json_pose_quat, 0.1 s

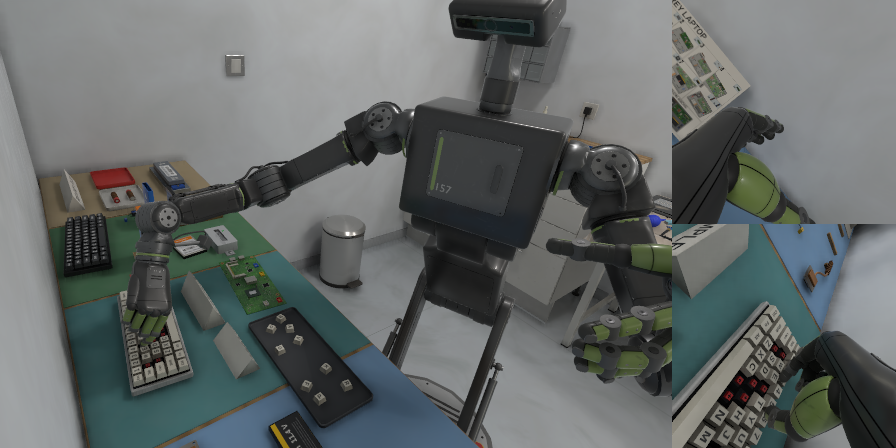R 567 -436 56, 32 -28 -90, 43 89 -12, 17, tips 15 24 124, 15 70 126, 7 44 75, -10 40 66, -21 39 60. L 524 200 433, 33 -93 -17, -92 -36 14, 96, tips 15 12 123, 21 -106 124, 4 -106 125, -13 -107 122, -28 -104 102. Base. Camera 895 165 633, -77 -45 -46, -54 84 8
{"right": {"position": [0.567, -0.436, 0.056], "rotation": [0.191, 0.206, 0.954, -0.106], "gripper": 0.017, "thumb": [0.015, 0.024, 0.124], "index": [0.015, 0.070, 0.126], "middle": [0.007, 0.044, 0.075], "ring": [-0.010, 0.040, 0.066], "little": [-0.021, 0.039, 0.060]}, "left": {"position": [0.524, 0.200, 0.433], "rotation": [0.408, 0.656, -0.395, 0.497], "gripper": 0.096, "thumb": [0.015, 0.012, 0.123], "index": [0.021, -0.106, 0.124], "middle": [0.004, -0.106, 0.125], "ring": [-0.013, -0.107, 0.122], "little": [-0.028, -0.104, 0.102]}, "base": [0.000, 0.000, 0.000]}

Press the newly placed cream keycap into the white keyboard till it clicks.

{"right": {"position": [0.570, -0.438, 0.053], "rotation": [0.196, 0.156, 0.964, -0.096], "thumb": [0.015, 0.024, 0.125], "index": [0.015, 0.069, 0.126]}, "left": {"rotation": [0.408, 0.657, -0.395, 0.496]}}
